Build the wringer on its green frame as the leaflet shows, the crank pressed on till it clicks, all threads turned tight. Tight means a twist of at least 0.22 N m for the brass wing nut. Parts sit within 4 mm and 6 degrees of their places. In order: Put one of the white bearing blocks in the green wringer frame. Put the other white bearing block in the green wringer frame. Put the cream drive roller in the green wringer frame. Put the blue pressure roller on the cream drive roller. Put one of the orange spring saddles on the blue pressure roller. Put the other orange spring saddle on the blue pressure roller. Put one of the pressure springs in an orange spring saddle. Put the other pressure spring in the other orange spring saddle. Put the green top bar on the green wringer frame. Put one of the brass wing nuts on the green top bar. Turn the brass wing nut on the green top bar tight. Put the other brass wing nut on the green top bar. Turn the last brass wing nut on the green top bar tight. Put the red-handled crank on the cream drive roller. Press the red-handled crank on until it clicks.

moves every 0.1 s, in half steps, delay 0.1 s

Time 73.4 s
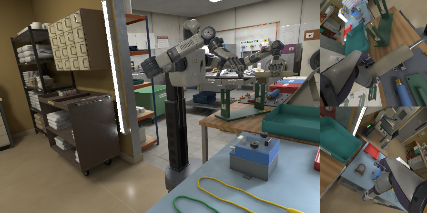C516 R581537486500600500573500431096t515488623i521606624m504606625r487607622l472604602e487521505 L714558624506599513554486583038t516480624i520427625m504427625r488427622l472412610e677541688

L458454472503538497500e513458477
L458454472503538497500e510458478
L458456472502536499500e508460477
L470468481502526499500e507468481
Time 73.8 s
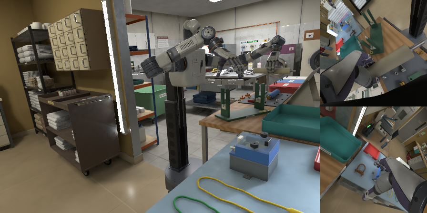C516 R581537486500600500573500431096t515488623i521606624m504606625r487607622l472604602e487521505 L706550618512598513574483565038t514480624i521427625m504426625r488426622l472412610e679532684

L484482491
L496494501500502500500
Lt503460485
hold
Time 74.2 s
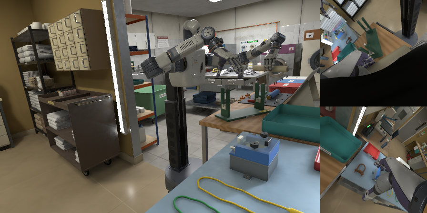C516 R581537486500600500573500431096t515488623i521606624m504606625r487607622l472604602e487521505 L702546616514598513581481556038t513480624i521427625m504426625r488425622l472412610e680529682

hold
hold
L498496499
L498498499
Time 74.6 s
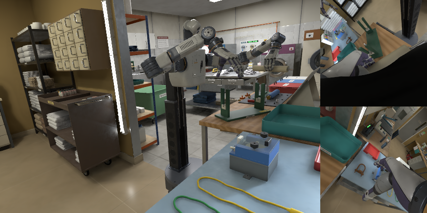C516 R581537486500600500573500431096t515488623i521606624m504606625r487607622l472604602e487521505 L702546616514598513581482556038t514480624i521427625m504426625r488425622l472412610e680529682

hold
hold
Lt504460484
hold
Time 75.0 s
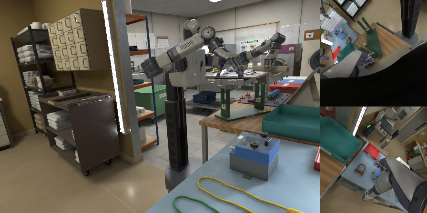C516 R581537486500600500573500431096t515488623i521606624m504606625r487607622l472604602e487521505 L702547616514598513581482556038t514480624i521427625m504426625r488425622l472412610e680529682

B499498500
B499490500
B500481500
B500481500
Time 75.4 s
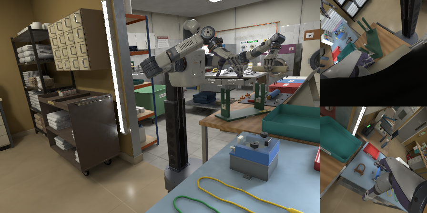C516 R580536486500600500573500431096t515488623i521606624m504606625r487607622l472604602e486521504 L701547615513598512581482556038t515480624i521427625m504426625r488426622l472412610e679529682

B500489500
hold
hold
hold
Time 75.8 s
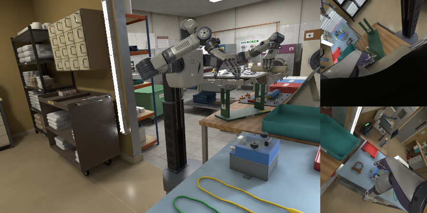C516 R576537481500600500573500431096t515488623i521606624m504606625r487607622l472604602e482521500 L697546610514598513581481556038t515479624i521427625m504426625r488426622l472412610e675529677

hold
hold
hold
hold
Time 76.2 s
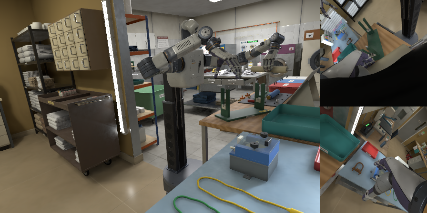C516 R577537482500600500573500431096t515488623i521606624m504606625r487607622l472604602e482521501 L697547611514598513581482556038t515479624i521427625m504426625r488426622l472412610e675529678

hold
hold
L477494485501516498500e502488492
L455490469501530496500e504476485
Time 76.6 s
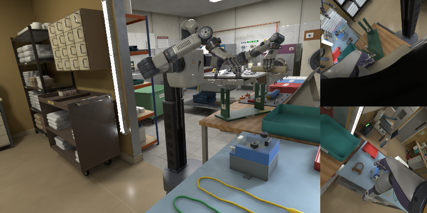C516 R577537482500600500573500431096t515488623i521606624m504606625r487607622l472604602e482521501 L698547612514598512581482556038t515480624i521427625m504426625r488426622l472412610e675529678

L440488461503538497500e506466479
L442490463503538497500e506468479
Re498496501 L443492466501540496500e503464476
L445492466501540496500e502462471
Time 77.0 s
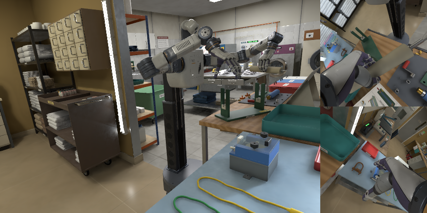C516 R577537482500600500573500431096t515488623i521606624m504606625r487607622l472604602e482521501 L687546604519598510592479532038t515479624i521427625m504426625r488426622l472412610e676523674

Re500502500 L445492466501538496500e502468471
L446490464501538496500e501466467
L444490464501538498500e500466463
L445494466501538498500e500480463
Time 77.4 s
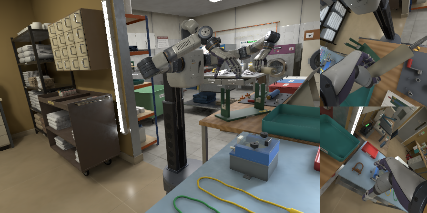C516 R577537482500600500573500431096t515488623i521606624m504606625r487607622l472604602e482521501 L676545596524597505597475506038t515479624i521427625m504426625r488426622l472412610e676516668

L445492466499538496500e498474462
L445492466499538496500e497470460
L445494466499538496500e495474459
L446494464499538498500e492468454
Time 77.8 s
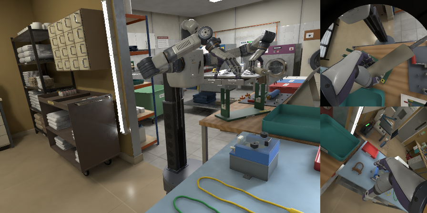C516 R577537482500600500573500431096t515488623i521606624m504606625r487607622l472604602e482521501 L666545589527596498594473480038t515479624i521427625m504426625r488426622l472412610e676511660

L445496466499536498500e491472456
L445494466499538498500e490478452
L447494467499538496500t504460484m500513496r500507499e487470451
L447496467499538496500e484468452
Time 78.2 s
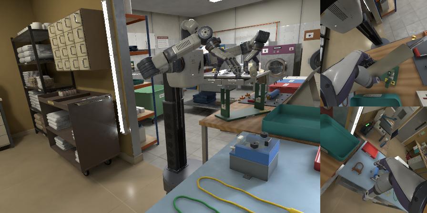C516 R577537482500600500573500431096t515488623i521606624m504606625r487607622l472604602e482521501 L655545581527596490585471456038t515479624i521427625m504426625r488426622l472412610e675506651

L447496467497538497500e484478452
L445496466497538497500e485488450
L449496467497538497500e482480453
L450498470497538497500e477470454
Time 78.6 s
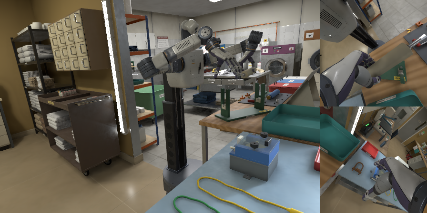C516 R577537482500600500573500431096t515488623i521606624m504606625r487607622l472604602e482521501 L644545574526595481569468435038t517479624i521426625m504426625r487427622l472412610e672502641

L454502473497538497500e480478459
L459508476497538497500t501460484i500524493r500507498e483492462
L470522481496538499500e491510471
L480536488496536499500e497516481
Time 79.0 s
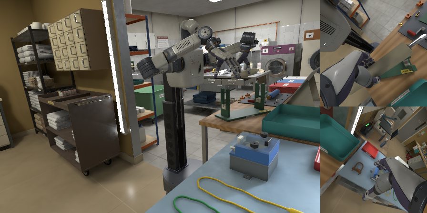C516 R577537482500600500573500431096t515488623i521606624m504606625r487607622l472604602e482521501 L635547568522594472548465420038t517479624i521426625m504426625r487427622l472412610e668498632

L491552495496532499500e503522490
L498564501498528499500e505528495
L501574504498520499500
L499578502498512499500
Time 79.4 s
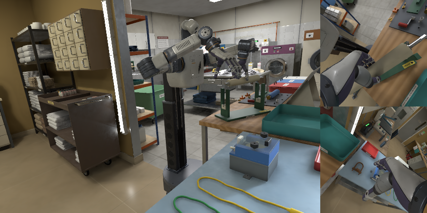C516 R577537482500600500573500431096t515488623i521606624m504606625r487607622l472604602e482521501 L634559567516593466530463412038t517479624i521426625m504426625r487427622l472412610e668503629

L499584502
L499586502t500460484e504544493
L499588502e502542492
L498580501e500540492
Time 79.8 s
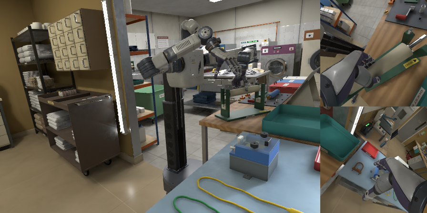C516 R577537482500600500573500431096t515488623i521606624m504606625r487607622l472604602e482521501 L634577567515593465527462411038t516479624i521426625m504426625r487427622l472412610e670512628

L498552501e501528496
L499516502500500500500e499508498
L499496502
hold
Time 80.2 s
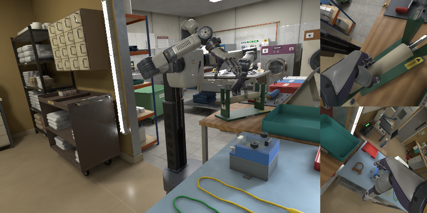C516 R577537482500600500573500431096t515488623i521606624m504606625r487607622l472604602e482521501 L634587567515593465527463411038t516479624i521426625m504426625r487426622l472412610e670518627

hold
Re496492501 L499502502
L499510502499500502500
L499512502
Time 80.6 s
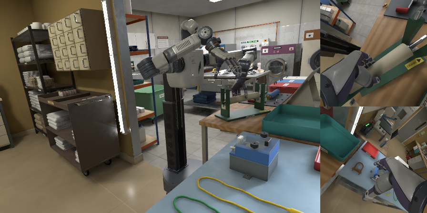C516 R577536482500600500573500431096t515488623i521606624m504606625r487607622l472604602e482521501 L634587567515593466527463411038t516479624i521426625m504426625r487426622l472412610e670518627

L499512502
L500508500
L500508500
L499508502
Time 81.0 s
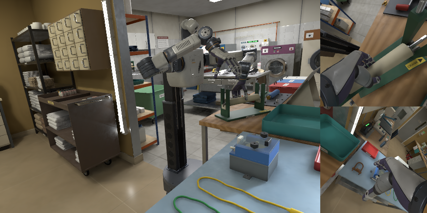C516 R577537482500600500573500431096t515488623i521606624m504606625r487607622l472604602e482521501 L634590567514593465527463411038t516479624i521426625m504426625r487426622l472412610e670519627

L499510502
L499512502
L498512501t500461484r501507499
L498508501
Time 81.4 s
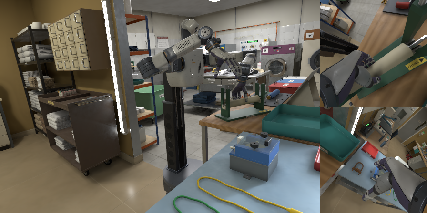C516 R577537482500600500573500431096t515488623i521606624m504606625r487607622l472604602e482521501 L634593567514593465527463411038t516479624i521426625m504426625r487426622l472412610e670521627

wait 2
L500500500t499469490i500518495m500510497r501505499
Lt499489498i500506499m500503499r500502500
Lt500501500i500499500m500499500r500499500l500499500
Lt500503500i500497500m500497500r500497500l500497499
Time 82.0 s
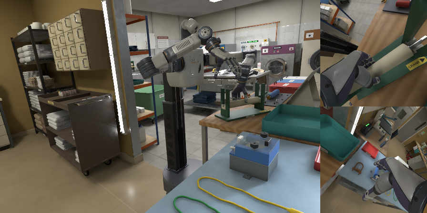C516 R577537482500600500573500431096t515488623i521606624m504606625r487607622l472604602e482521501 L634594567514593465527463411039t516480624i521426625m503426625r488426622l472412610e670522627

Lt500504500i500495500m500495500r500495500l500495498
Lt499512500i500489500m500489500r500489499l500491497
Lt499509500i500492500m501493500r500492499l500494497
Lt499505500i500497500m501497500r500496499l500497499
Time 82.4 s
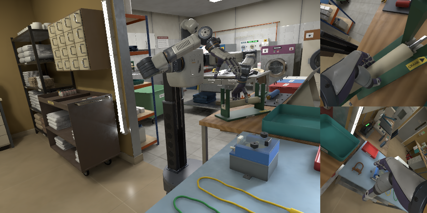C516 R577537482500600500573500431096t515488623i521606624m504606625r487607622l472604602e482521501 L634594567514593465527462411051t516486624i521419625m503420626r487420622l473409609e670522627

L499498502l500501501
L498486506t500499500l500504501
L497472512i500501500l500507501
L497456520500498500500l500505501
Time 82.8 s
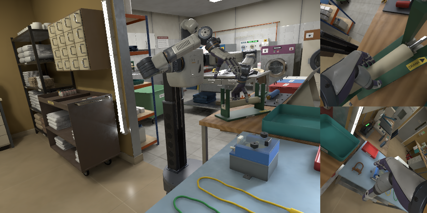C516 R577537482500600500573500431096t515488623i521606624m504606625r487607622l472604602e482521501 L634593567514593465527463411060t515491624i521416625m504416626r488416621l473409608e670522627

L496448528502494501500
L506458537502482501500e513472537
L517478544503472503500
L524494548503464503500
